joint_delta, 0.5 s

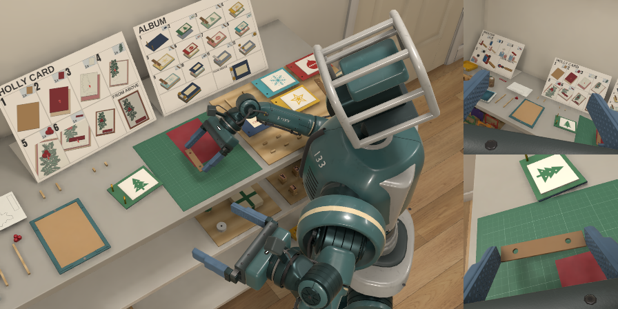R joints 2 23 -3 114 -127 66 -32, 478 -176 881, 57 57 -59, 71 -71 1, 94. L joints 8 60 78 138 -76 87 18, 272 359 1327, 93 -35 -7, -35 -94 1, 110. Torso joints 413. Base. Camera 100 991 2287, 15 -64 -75, -97 -24 1

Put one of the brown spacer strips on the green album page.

R716410388263491498436489 B500500500
